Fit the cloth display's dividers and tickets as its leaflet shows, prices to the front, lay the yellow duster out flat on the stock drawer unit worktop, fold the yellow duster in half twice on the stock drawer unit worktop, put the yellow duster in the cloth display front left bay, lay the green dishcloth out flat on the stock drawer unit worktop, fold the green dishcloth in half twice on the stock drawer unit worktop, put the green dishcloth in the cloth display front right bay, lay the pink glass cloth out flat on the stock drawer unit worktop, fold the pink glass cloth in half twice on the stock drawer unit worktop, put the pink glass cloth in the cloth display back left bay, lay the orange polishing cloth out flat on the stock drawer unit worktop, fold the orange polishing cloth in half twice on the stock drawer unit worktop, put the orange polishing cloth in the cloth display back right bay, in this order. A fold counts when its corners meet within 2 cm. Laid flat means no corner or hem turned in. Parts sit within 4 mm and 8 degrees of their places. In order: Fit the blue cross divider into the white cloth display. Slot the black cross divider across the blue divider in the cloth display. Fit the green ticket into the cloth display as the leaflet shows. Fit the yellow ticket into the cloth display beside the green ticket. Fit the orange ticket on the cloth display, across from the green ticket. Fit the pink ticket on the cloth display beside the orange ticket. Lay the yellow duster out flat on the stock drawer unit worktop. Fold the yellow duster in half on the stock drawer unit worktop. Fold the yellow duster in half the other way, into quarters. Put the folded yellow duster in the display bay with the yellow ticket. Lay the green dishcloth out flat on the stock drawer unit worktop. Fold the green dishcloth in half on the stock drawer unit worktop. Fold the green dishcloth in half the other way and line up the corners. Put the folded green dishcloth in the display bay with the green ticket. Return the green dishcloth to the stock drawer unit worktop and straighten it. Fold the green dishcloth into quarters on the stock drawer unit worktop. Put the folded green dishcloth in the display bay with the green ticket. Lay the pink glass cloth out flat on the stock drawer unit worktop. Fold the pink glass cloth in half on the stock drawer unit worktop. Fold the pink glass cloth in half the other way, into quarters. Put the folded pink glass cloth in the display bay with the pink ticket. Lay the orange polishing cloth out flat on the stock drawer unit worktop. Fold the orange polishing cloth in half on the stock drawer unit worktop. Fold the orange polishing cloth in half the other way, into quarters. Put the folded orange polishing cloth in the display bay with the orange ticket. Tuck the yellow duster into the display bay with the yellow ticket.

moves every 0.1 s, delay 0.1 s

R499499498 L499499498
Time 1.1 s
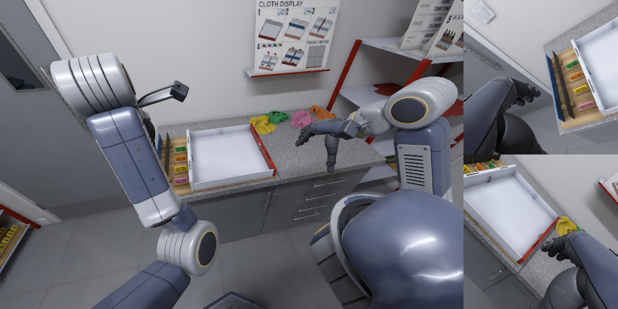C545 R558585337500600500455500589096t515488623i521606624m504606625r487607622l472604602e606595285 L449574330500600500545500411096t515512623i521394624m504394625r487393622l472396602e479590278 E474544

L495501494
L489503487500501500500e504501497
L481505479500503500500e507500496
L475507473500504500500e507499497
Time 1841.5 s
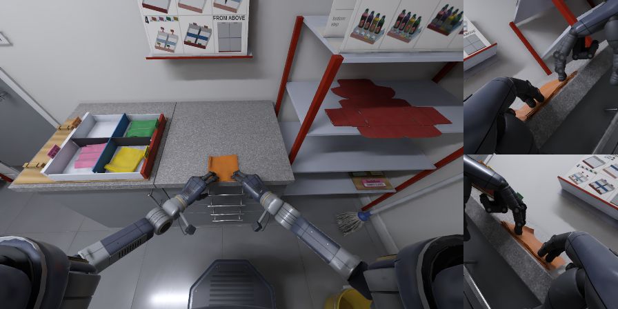C552 R508664336458576549450435558077t515502624i523593625m506593625r490540566l479539559e592623240 L477665335542573554455569443078t515499624i524407625m506406625r490459566l479461559e396612242 E500552

R500502492 L500501493i500503500
R500502492i500497501 L500501493i500503500m500503500
R500501493i500496501 L500501494
R500501493m500497501 L500501495i500503501m500503500
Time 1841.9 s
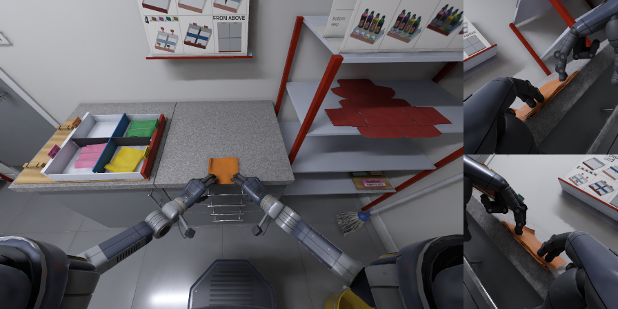C552 R508664332458576549450435558076t515502624i524593625m507593625r490540566l479539559e592623236 L477665332542573554455569443077t515499624i524407625m506407625r490459566l479461559e396612240 E500552

R500502495i499496501 L500502496i500503501m500503500
R500502497m500497501 L500502497
Lm500504500
Rm500496500
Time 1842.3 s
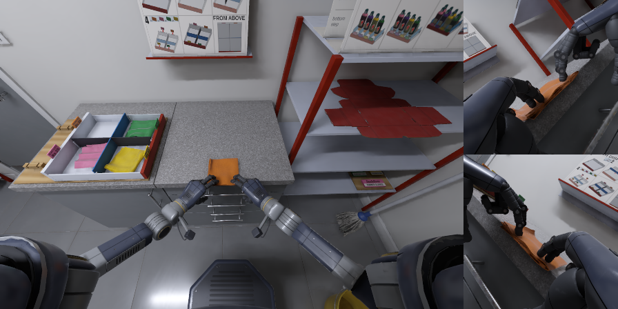C552 R508664331457576549450435558076t515502624i523592626m506593626r490540566l479539559e592623235 L477665331542573554455569443077t515499624i524407625m506407625r490459566l479461559e395612239 E500552

hold
L500501499
R500499499i500497500 L500498499
R500496499 L499495500
R500492499 L499491500i500503500
R499490501t500503501i500497500m500497500 L499489501t500499500i500501500
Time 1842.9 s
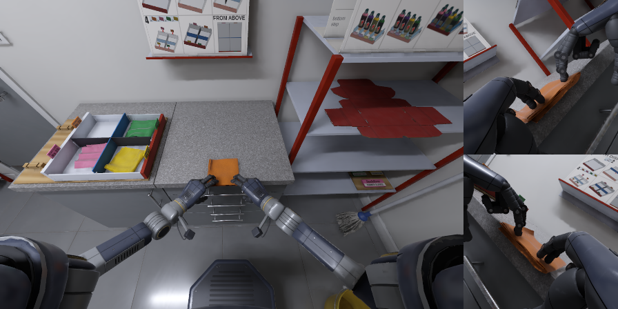C552 R508662331458577549450436558073t515502624i523590626m506590626r490540566l479539559e593622236 L477663331542573554454568443074t515499624i524410626m506410625r490459566l479461559e395611238 E500552

R497492504t500507501i500499500r500500499 L501491504t501493500i500502500m500503500r500500499
R495495506t500505500i500498499m500497499 L504495507t500495500i500504500m500504500
R494498508i500500499 L506497508t500498500i500499500m500501500
R494499509t500507500i500496500m500495500r500501498l500500498 L505498508t500495500i500503500m500503500
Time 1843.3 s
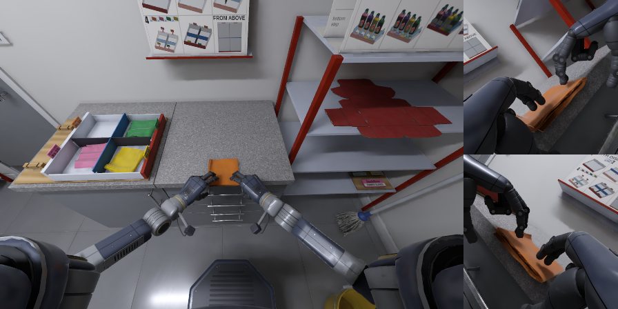C552 R506660334458577548450436558065t515507624i523587625m506586625r490540566l479539559e593623239 L478660334542573553454568443066t515494624i524413626m506414625r490459566l479461559e395612240 E500552

R495499507t500501500i500498500m500499500r500500501l501500500 L504498506t500496500i500503500
R497499504t500508500i500494500m500496500r500500499l500500499 L503499504t500493500m500503500
R499499502t500499500i500499500m500501500r500500501l500500501 L502499501t500499500m500501500
Lt500501500
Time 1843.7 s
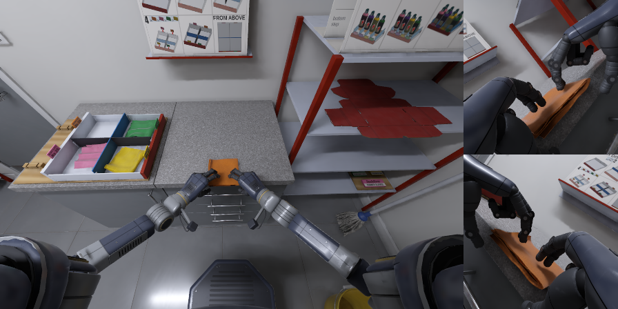C552 R505660337458577548449436558055t515513625i523583625m506583625r490540565l479539559e592623242 L480660336542573553454568443058t515489624i524416626m506416625r490459566l479461559e396613242 E500552

Rm500501500
hold
Rt500501500i500499500 L500500500t500499500
R499500503t500501500m500499500 L501500503t500499500i500501500m500501500
R498501507 L502499506i500500499
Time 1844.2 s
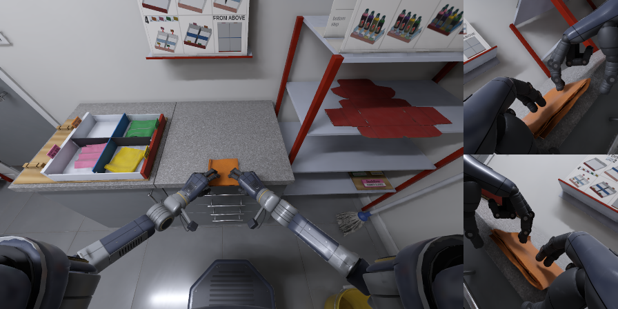C552 R505660338458577548450436558058t515510625i523584625m506584625r490540566l479539559e592623243 L480660337542573554454568443059t515490624i524416626m506416625r490459566l479461559e397613242 E500552

R498500508t500506500i500497500m500497500 L501499507t500494500i500503500m500503500
R500499506t500503500i500496500m500496500 L501499505t500496500i500504500m500504500
R500498501t500504500i500495500m500495500 L501497501500500500500t500495500i500505500m500505500
R498497496t500504500i500495500m500495500 L503496497t500501500i500505500m500505500
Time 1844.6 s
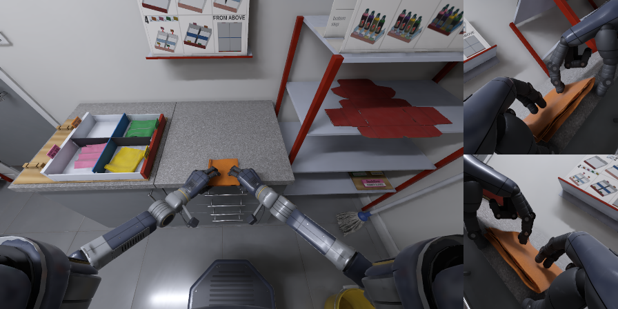C552 R504660340458577548450436558051t515514625i523580625m506580625r490540566l479539559e592624245 L480660339542573553454568442051t515486624i524420625m506420625r490459566l479461559e397614244 E500552

R497495494500500500500i500495500m500495500 L503496495i500505500m500505500
R497495495t500508500i500491500m500491500 L503496495i500509500m500509500
R498496496t500501500i500499500m500499500 L503497496t500497500i500501500m500501500
R498498496t500507499i500497500m500497500r500500499l500500499 L503497497t500490499i500502499m500502499r500500499l500500499
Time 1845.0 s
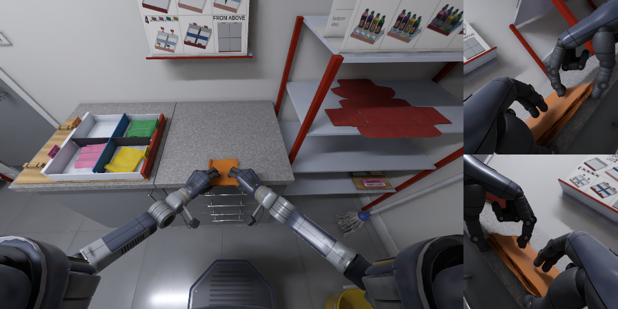C552 R503658338458577548450436558037t515520625i523572625m506572625r490540566l479539559e592624244 L482658338542573553454568442044t515487624i524428625m506428625r490459566l479461559e398614242 E500552

R499498496t500506500i500495500m500495500r500500501l500500501 L501497497t500492500i500505500m500505500r500500501l501500500
R500498496t500511500i500490500m500489500l500500501 L500498496t500488500i500511500m500510500
R501498497t500510500i500489500m500489500r500500501 L500499496t500490501i500510501m500511501l500500501
R500497497t500504499i500498499m500498499r500500499l500500499 L500498496t500489500i500511500m500510500
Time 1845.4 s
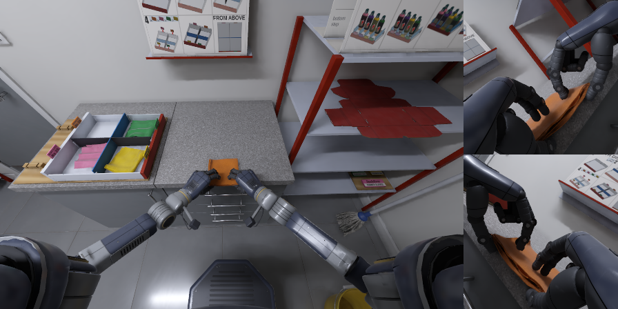C552 R503658337458577548450436558019t515530625i524564626m506564625r490540567l479539560e592624243 L482657337542573553454568443023t515473624i524436625m506436625r490460566l479461559e398614241 E500552

R501498497t500502500i500497500m500497500 Lt500490500i500505500m500505500
Rt499503500i500495500m500496500 L499499498t500496500i500504500m500504500
Rt499503500i500496500m500496500 Lt500498500i500501500m500501500
Rr500500501l500500501 Lt500495498i499505499m500504499r500500499l500500499
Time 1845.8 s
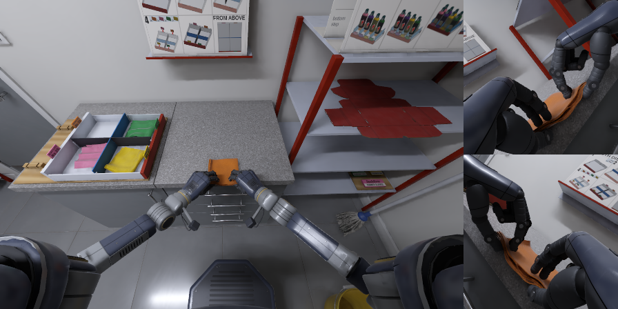C552 R503657337458577548450436558011t515534624i524559625m506560625r490540565l478539559e592623243 L482657336542573553454568443009t515466625i524442626m506442626r490459567l479461560e397614241 E500552

Rt501507498i500497499m500497499r500500499l501500500 Lt501487496i499508498m500507497r500500497l500500497
Rt502514496i499494498m500494498r500500497l501500497 Lt502482494i498510497m500510496l501500497
Rt502517494i499492497m499492497l501500497 Lt502484494r500500497
Ri498492497r500500497 Lt502484494i498510496r500500497l501499498
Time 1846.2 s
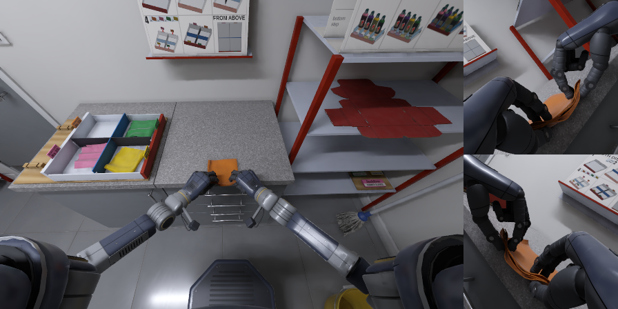C552 R503657337458577548450436558004t515539623i524558625m507557624r490540564l479539558e592623243 L482657336542573553454568443003t515462624i524444625m507444625r490459564l479461557e397614241 E500552

Rm499493497r500500497l500500498 Lm499509496l500500498
R501500499t502513495l500500498 Lr500500497l500500498
Rr500500497l501501498 Ll500500498
Ri499491497r500500497l501501498 Lr499500497l500499498
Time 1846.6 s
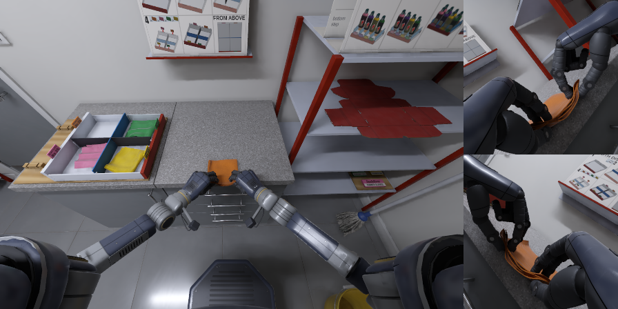C552 R503657337458577548450436558003t515540623i523558625m506557624r490540561l479539555e592623243 L482657336542573553455568443002t515462624i524445625m507445625r491460560l479461555e397614241 E500552

Rl500501498 Ll500499498
Rr500501498l500500498 Lr500499497l500499498
Rt502514495l500501498 Lt502484494r500499498
Rr499501499 Ll500499499
Rr499501499l500501499 Lr500499499l500499499
Rm500493497l499501499
Rr500501499 Lr500499499
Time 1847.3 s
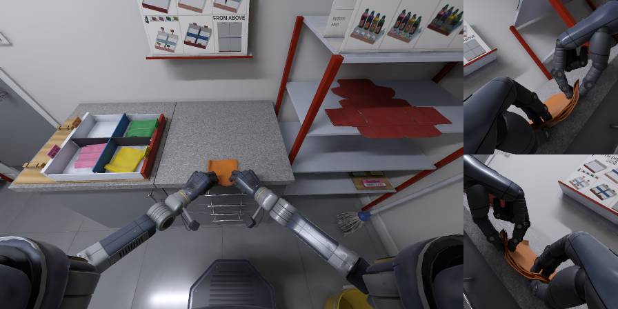C552 R503657337458577548450436558002t515540623i523558625m506557624r490542557l478542551e592623243 L482657336542573553454568443002t515462624i524445625m507445625r490458556l478458551e397614241 E500552

Rr500501499 Lr499499499
Rr500501499
R500497499499500499500 L500497499499500500500
R500494499 L500494500499500501500
R501491500498500499500 L500491501498500502500
R500488501498500498500 L500488501497500502500
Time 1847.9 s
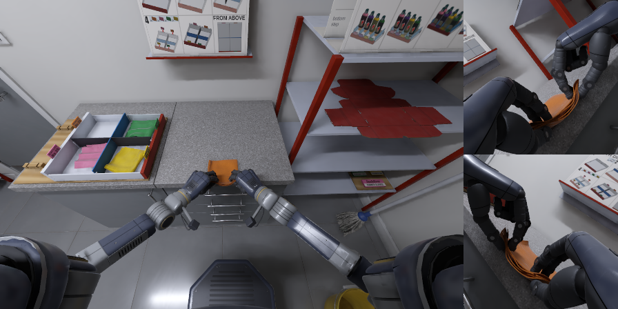C552 R503656337459578547449437559002t515540623i523557625m506557624r490543556l478542551e594622245 L482655336541574552454567442002t515462624i524445625m507445625r489457556l478458551e397614240 E500552

R501487502498500497500 L500487501497500502500
R500487502497500497500 L500487503498500503500
R500488503497500497500 L501488504497500503500
R500488505497501497500 L501488504497500503500
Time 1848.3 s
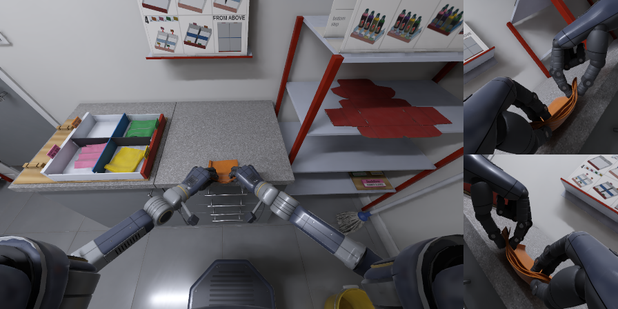C552 R503651337461581544447441561002t515540623i523557625m506557624r490543556l478542551e597620250 L482651337539578549452563439002t515462624i524445625m507445625r489457556l478458551e397614240 E500552

R500489504498500498500 L500489503498500502500
R500492502498500499500 L499492502498500502500
R500495501
hold
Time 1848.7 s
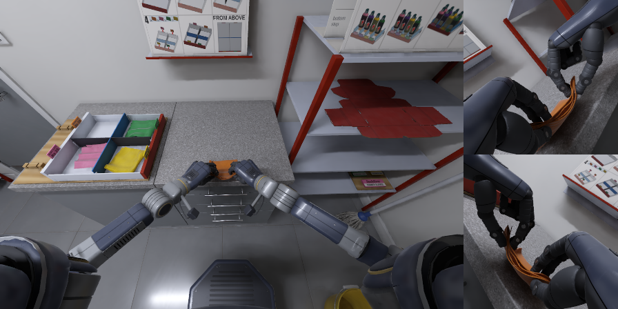C552 R502647339464584540445446564002t515540623i523557625m506557624r490543556l478542551e599617257 L481647339536581546450558436002t515462624i524445625m507445625r489457556l478458551e397614242 E500552

L500499499
hold
hold
R501495501499500498500 L500494501499500501500
R501489502497501497500 L500489503497499502500
